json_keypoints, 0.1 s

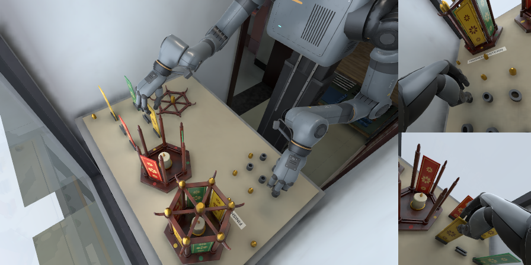R 625 -171 180, 9 1 -100, 100 2 9, 15, tips 17 31 123, 25 63 125, 6 62 124, -13 40 66. L 422 274 86, -1 -1 -100, -90 -43 1, 13, tips 16 -32 123, 25 -62 124, 6 -62 125, -13 -40 66. Base. Camera 827 353 748, -39 -47 -79, -80 60 4
{"right": {"points": [614.1, -172.2, 299.8, 607.2, -171.5, 178.7, 642.0, -170.7, 181.8], "thumb": [16.9, 31.2, 123.3], "index": [25.0, 63.1, 125.1], "middle": [5.6, 62.2, 124.5], "ring": [-13.1, 40.0, 66.2]}, "left": {"points": [422.9, 274.5, 206.4, 407.1, 266.5, 86.5, 437.4, 280.7, 86.2], "thumb": [16.5, -31.7, 123.4], "index": [24.8, -61.7, 124.2], "middle": [5.6, -61.6, 124.9], "ring": [-13.1, -40.3, 66.4]}, "base": [0.0, 0.0, 0.000]}

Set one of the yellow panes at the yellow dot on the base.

{"right": {"points": [613.9, -172.2, 295.3, 607.1, -171.4, 174.3, 642.0, -170.7, 177.4], "thumb": [16.5, 30.9, 123.4], "index": [25.2, 62.4, 125.1], "middle": [5.6, 62.5, 124.5], "ring": [-13.3, 40.3, 65.5]}, "left": {"points": [422.8, 274.7, 206.1, 407.1, 266.5, 86.2, 437.4, 280.8, 85.9], "thumb": [16.6, -32.0, 123.5], "index": [24.6, -61.3, 124.2], "middle": [5.6, -61.7, 124.4], "ring": [-13.2, -40.3, 66.6]}}
